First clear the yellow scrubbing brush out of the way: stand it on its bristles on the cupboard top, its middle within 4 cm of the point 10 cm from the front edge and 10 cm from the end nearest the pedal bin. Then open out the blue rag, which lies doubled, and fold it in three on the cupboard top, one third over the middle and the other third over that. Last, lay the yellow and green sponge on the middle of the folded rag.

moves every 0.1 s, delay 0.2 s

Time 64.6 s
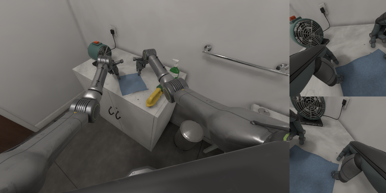C550 R484647444480598494475501597026t518526648i518586649m508552588r488548579l475547571e537599344 L444647432520598506532499405025t518474648i517414649m508448588r488452578l474454571e431605318

Li500498501
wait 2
L500503499500500500500
hold
L500502498
L500502498500500500500
Lt501499500
Li500498500
hold
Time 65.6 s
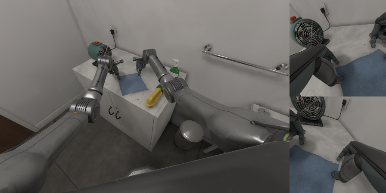C550 R484647444480598494475501597026t518525648i518586649m508552588r488548579l475547571e537599344 L444647432520598506532500405026t518475648i518414649m508448588r488452578l474454571e431605318

hold
Rt500504500i500496500 Lt500497500i500504500
Rt500505500i500495500 Lt500495500i500505500
Rt500506500i500495500
Rt500506500i500495500 Lt500496500i500506500
Rt500506500i500495500 Lt500496500i500505500
Rt500507500i500494500 L500503499t500495500i500506500
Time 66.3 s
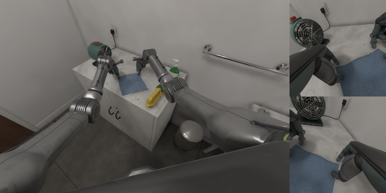C550 R484647444480598494475501597021t518528649i518582649m508552588r488548579l475547571e537599344 L444647432520598506532500405021t518472648i518417649m508448588r488452578l474454571e431605318

Rt500508499i500494500 Lt500495500i500506500
R500502498t500508499i501494500 Lt500495500i500507500
Rt500508499i501494500 Lt500494500i501507500
R500501499i501494500 Lt500494500i501507500
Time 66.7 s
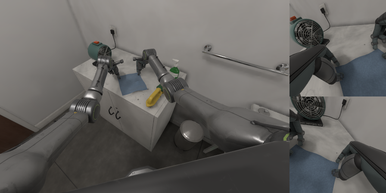C550 R484647444480598494475501597013t518533649i518575650m508552588r488548579l475547571e537599344 L444647432520598506532500405015t518468648i518423650m508448588r488452578l474454571e431605318

Rt499506500i500494500 L500503498t500495499i501508499
Rt499506500i500494500 Lt500494499i501508499
R500502498t500506500i501494500 L500502498i500507500
Rt500507499i501493499
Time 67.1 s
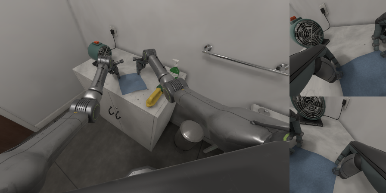C550 R484647444480598494475501597004t518538649i519568650m508552588r488548579l475547571e537599344 L444647432520598506532500405005t518463648i519431650m508448588r488452578l474454571e431605318

Rt500508499i501493499 Lt500495500i501507499
Rt500508499i501494498 Lt499496500i501508498
R500502498t500508499 Lt499496500
Rt499506499 Lt499494500
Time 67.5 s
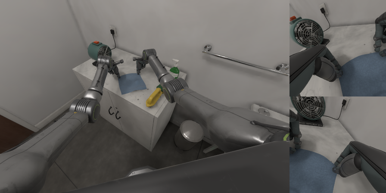C550 R484647444480598494475501597000t518541649i520562650m508552588r488548579l475547571e537599344 L444647432520598506532500405000t519459648i520437650m508448588r488452578l474454571e431605318

R501501499t501519494i502487495m500500498r500500498l500500499 L499503499t499494500
Rt503534486i505473486m500500496r500500496l500500497 L499503499t499493500
Rt505545478i508463477 Lt499491499
Rm500500496r500500496l501501497 L499503499t499489499
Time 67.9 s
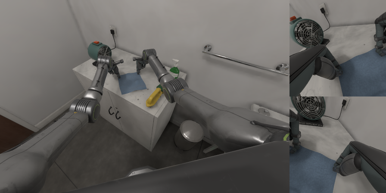C550 R484647444480598494475501597000t518543649i521555647m508552587r488548578l475547570e537599344 L444647432520598506532499405000t518457649i520441649m508448588r488452578l474454571e431605318

Rm500500496r500500497l501501497 Lt500486496i501508497
Rt507544478m500500496r500500497l501501497 Lt502472488i504524489m500500497r500500497l501499497
R500501498m500500496r500500497l500500497 L499502498t505459479i508538479m500500496r500500496
Rm500500496r500501497l500500497 L499502498t505456476i509541475m500500496l501499497
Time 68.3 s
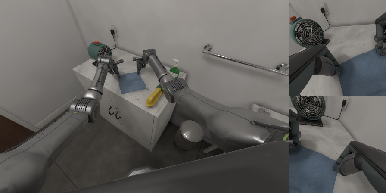C550 R484647444480598494475501597000t516544649i521554647m508552582r488548573l475548566e537599344 L444647432520598506532499405000t518453650i520440649m508448588r488452578l474454571e431605318

Rm500500497r500501497 Lt505457477m500500496r500500497l501500497
Rm500501497r500501497l500501498 Lm500500496r500500497l500500497
R501501498r499501497l500501498 Lm500500496r500500497l500500497
Rm500501498 Lm500500496r500499497l500500497
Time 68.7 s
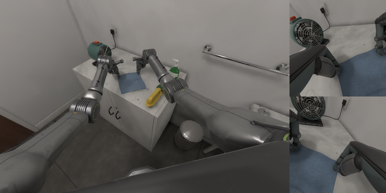C550 R484647444480598494475501597000t516545649i521554647m508552577r489549569l475548562e537599343 L444647432520598506532499405000t517451649i520441649m508448582r489452573l475453566e431605318

Rr499502499l500501499 Lm500500496r500499497l500499497
Rr500502499 Lm500500497r499499497l500499497
Lm500499497r499499497
Ll500499499
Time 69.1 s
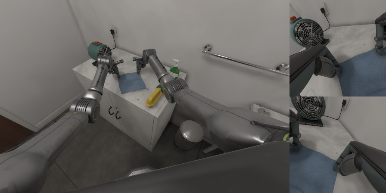C550 R484647444480598494475501597000t516545649i521554647m508553575r488550567l474550561e537599343 L444647432520598506532499405000t517451649i520441649m508448577r489451569l475452563e431605318

Lm500499499r500498499l500499499
Lr500498499
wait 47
R500501499500499499500
R499501498500498499500 L501501499500502500500
R497501498500496500500 L502502500500504500500
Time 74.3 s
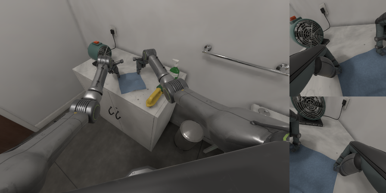C550 R484647444480598494475501597000t516545649i521554647m508553575r488551567l474550560e537599343 L444647432520598506532499405000t517451649i520441649m508447575r488449567l474450561e431605318

R496501497500494500500 L503502500500506500500
R495502497500493500500 L504502500500507500500
R495502497500493500500 L505502501500507500500
R496502497500494500500 L505502501500506500500
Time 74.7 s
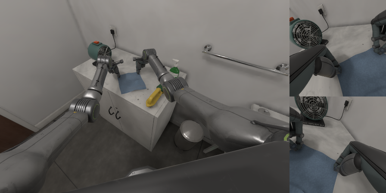C550 R483647444481598493470501596000t515545649i521554647m508553575r488551567l474550560e537598344 L445647432520598505527499404000t516451648i520441649m508447575r488449567l474450561e431604318

R497502497500495500500 L505501500500504499500
L504501499500503499500
hold
R499502497
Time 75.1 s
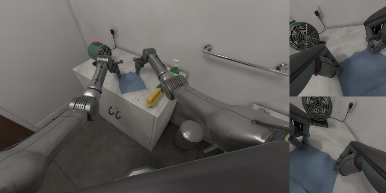C550 R482647443482598492464501593000t515545648i521554647m508553575r488551567l474550560e536595345 L446647432520598504521499402000t516451648i520441649m508447575r488449567l474450561e430603319

hold
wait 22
R501501496 L502501498
R504501495 L505501497500501500500
R508501492 L509501495500502500500
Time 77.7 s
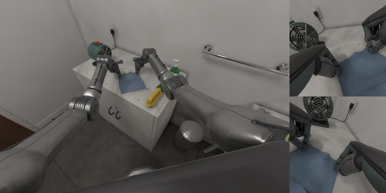C550 R482647443482598492463501593000t515545648i521554647m508553575r488551567l474550560e536595345 L446647432521598504520499402000t516451648i520441649m508447575r488449567l474450561e430603319

R513501490500501501500 L513501493500503500500
R517501488 L517501491500504500500
R519501486499502500500 L519501491500504500500
R520501486 L521501491500505500500
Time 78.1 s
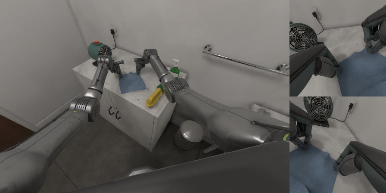C550 R484647441481598492464501593000t515546648i521555647m508553575r488551567l474550560e538599343 L449647431521598503518499402000t516451648i520441649m508447575r488449567l474450561e432604318

R520502486499502500500 L521501491500505500500
R519502487 L519501491500505500500
R516502488500501500500 L516501491
R512502491 L511501493500502499500
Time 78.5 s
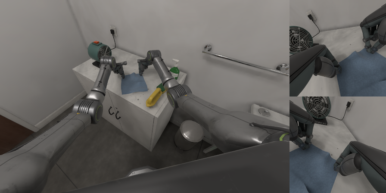C550 R490647437481598492466501594000t515546648i521555647m508553575r488551567l474550560e543606340 L455647429521598502513500401000t516451648i520441649m508447575r488449567l474450561e434606317

hold
L503501498500501499500
hold
hold
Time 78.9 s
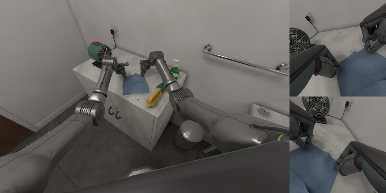C550 R494647435481598492466501594000t515546648i521555647m508553575r488551567l474550560e546611338 L458647427521598502510500401000t516451648i520441649m508447575r488449567l474450561e436607316

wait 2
R500491498
R498481499
R497480499
R498486499 L501501498
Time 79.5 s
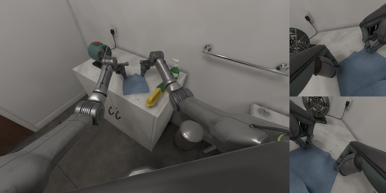C550 R494647435481598492466501594000t515546648i521555647m508553575r488551567l474550560e546611338 L459647427521598502510499400000t516451648i520441649m508447575r488449567l474450561e436607316

hold
R500498499500499500500t503502500i499507502
Rt503501499i499508502m500499505r500498504l501498504
R500499499t503508497i501500499m500499508r500498507l501498506
